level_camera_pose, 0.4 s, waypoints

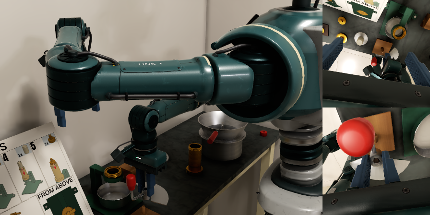R -48 576 886, 0 100 0, -79 0 61, 21. L -212 357 896, 0 100 0, 55 0 84, 110. Base. Camera 680, 0 36 93, 100 1 0
R488644472500600500421500561021 L447589474500600500555500584110 B500500500

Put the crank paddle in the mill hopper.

R508628502501600500417501556000
